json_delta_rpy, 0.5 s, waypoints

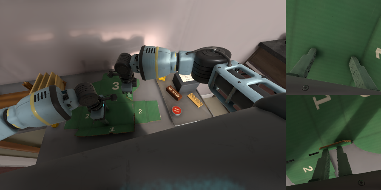R 515 -33 856, 0 0 -100, 97 -25 0, 15. L 431 116 815, -1 -8 -100, -99 10 0, 67. Base. Head -14 56. Camera 153 -18 1356, 55 -14 -82, -25 -97 0

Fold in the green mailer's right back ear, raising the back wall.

{"right": {"position": {"x": 5.2, "y": 27.4, "z": -32.4}, "rotation": {"roll": 0.4, "pitch": -0.1, "yaw": 5.7}, "grip": 0.28}, "left": {"position": {"x": -1.9, "y": 0.3, "z": -13.9}, "rotation": {"roll": -0.3, "pitch": 0.3, "yaw": -0.8}}, "base": {"forward": 0.0, "left": -0.1, "turn_left": 0.0}}
